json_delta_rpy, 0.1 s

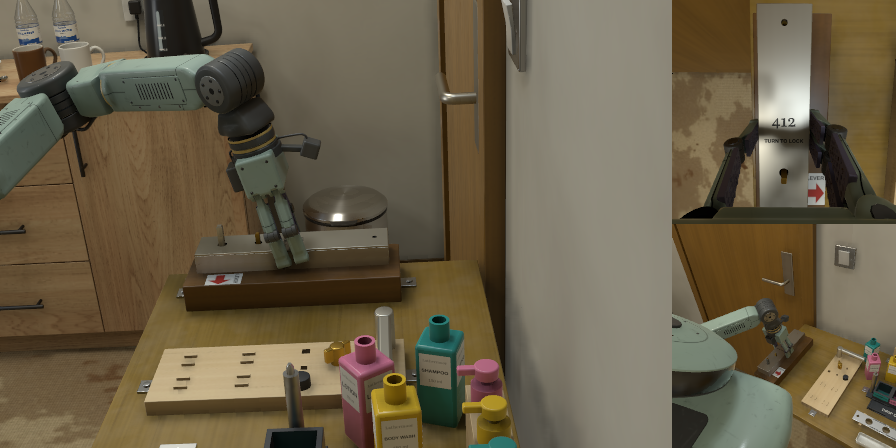R 675 63 69, 23 -6 -97, -24 -97 0, 57. Base. Camera 550 -1076 610, 15 90 -41, 98 -20 -8

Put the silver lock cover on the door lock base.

{"arm": {"position": {"x": 0.3, "y": 0.0, "z": -1.2}, "grip": 0.38}}
